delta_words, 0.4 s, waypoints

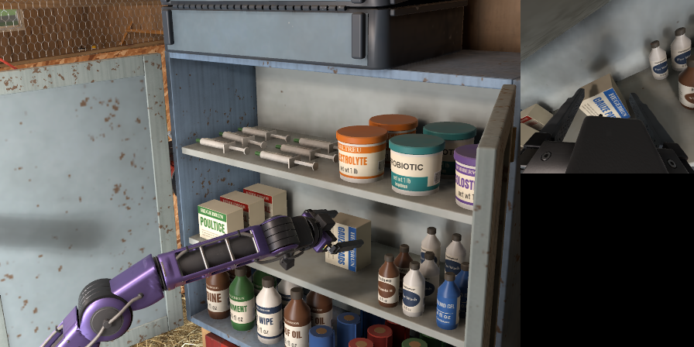R 167 556 1326, 62 27 74, 54 53 -65, 80. Camera 671, -1 30 95, 100 4 0

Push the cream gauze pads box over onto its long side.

R right 22 up 3 away 43 tipaway 5 tipright 6
